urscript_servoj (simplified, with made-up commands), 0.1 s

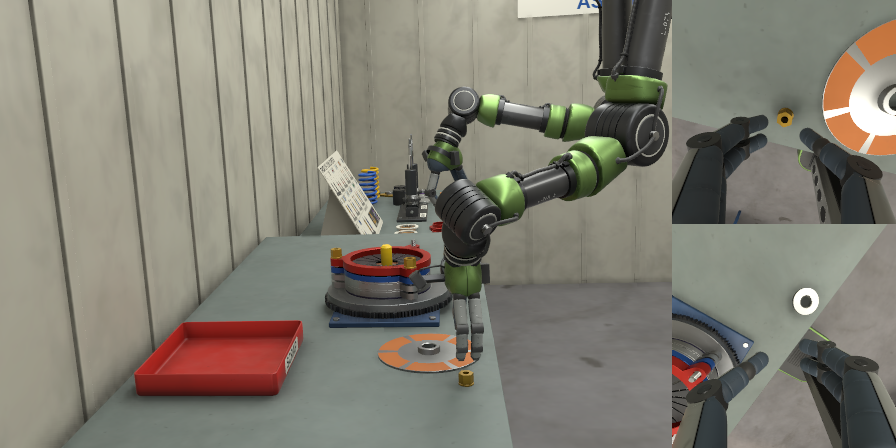R joints 5 -9 112 24 -77 136, 441 -215 173, -6 -6 -100, -77 -63 9, 33, tips 0 -26 145, 12 25 147, -12 25 147. L joints 36 8 75 30 -99 62, 429 422 63, -1 9 -100, 13 -99 -9, 34, tips 0 26 145, 12 -25 146, -12 -25 146. Torso joints 839. Base. Camera 462 1613 519, 13 -97 -20, -99 -12 -6
right: servoj([0.0809, -0.1601, 1.9479, 0.4169, -1.3360, 2.3710])
right: rq_move(187)
right: set_thumb([0.000, -0.026, 0.145])
right: set_index([0.012, 0.025, 0.147])
right: set_middle([-0.012, 0.025, 0.147])
left: servoj([0.6334, 0.1347, 1.3050, 0.5322, -1.7345, 1.0741])
left: rq_move(186)
left: set_thumb([0.000, 0.026, 0.145])
left: set_index([0.012, -0.025, 0.146])
left: set_middle([-0.012, -0.025, 0.146])
set_torso([0.839])
set_base([0.000, 0.000, 0.0000])

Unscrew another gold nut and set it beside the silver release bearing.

right: servoj([-0.1014, -0.0898, 1.8831, 0.4239, -1.3418, 2.3746])
right: rq_move(186)
left: servoj([0.6342, 0.1272, 1.3613, 0.5371, -1.7787, 1.1002])
left: rq_move(187)
